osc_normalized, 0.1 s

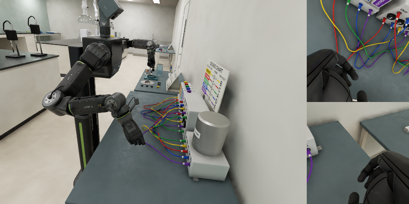R 360 -495 187, 27 41 -87, 54 -81 -21, 11, tips 14 23 90, 14 56 91, 6 37 63, -8 34 55, -18 33 50. L 327 245 367, -26 -91 -32, -43 -18 88, 11, tips 14 -23 91, 14 -56 92, 6 -37 62, -9 -33 55, -18 -33 50. Base. Camera 407 -1061 628, -1 91 -41, 99 6 9

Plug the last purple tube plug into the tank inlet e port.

[-0.003, -0.002, 0.004, 0.000, 0.000, 0.000, 0.73, 0.000, 0.000, 0.000, 0.000, 0.000, 0.000, 0.000, 0.000, 0.000, 0.000, 0.000, 0.000, 0.000, 0.000, 0.000, 0.000, 0.000, 0.000, 0.000, 0.000, 0.000, 0.71, 0.000, 0.000, 0.000, 0.000, 0.000, 0.000, 0.000, 0.000, 0.000, 0.000, 0.000, 0.000, 0.000, 0.000, 0.000, 0.000, 0.000, 0.000]
